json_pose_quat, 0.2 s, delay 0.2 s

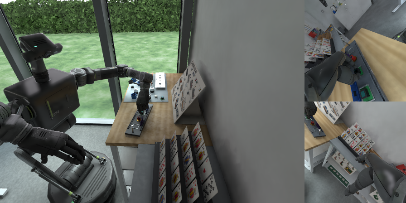R 450 -299 232, 1 0 -100, 88 48 1, 96, tips 15 -12 123, 21 106 124, 4 106 125, -13 107 122, -28 104 102. L 485 242 35, 4 -2 -100, -9 100 -2, 5, tips 15 -33 124, 16 -60 125, 7 -45 63, -10 -42 56, -22 -42 51. Base. Camera 837 -506 654, -29 78 -55, 94 33 -3
{"right": {"position": [0.450, -0.299, 0.232], "rotation": [0.002, 0.511, 0.860, 0.003], "gripper": 0.096, "thumb": [0.015, -0.012, 0.123], "index": [0.021, 0.106, 0.124], "middle": [0.004, 0.106, 0.125], "ring": [-0.013, 0.107, 0.122], "little": [-0.028, 0.104, 0.102]}, "left": {"position": [0.485, 0.242, 0.035], "rotation": [0.022, -0.047, 0.999, -0.011], "gripper": 0.005, "thumb": [0.015, -0.033, 0.124], "index": [0.016, -0.060, 0.125], "middle": [0.007, -0.045, 0.063], "ring": [-0.010, -0.042, 0.056], "little": [-0.022, -0.042, 0.051]}, "base": [0.000, 0.000, 0.000]}

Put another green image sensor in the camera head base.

{"left": {"position": [0.485, 0.242, 0.032], "gripper": 0.000, "thumb": [0.017, -0.054, 0.116], "index": [0.020, -0.039, 0.116]}, "base": [0.000, 0.000, -0.001]}
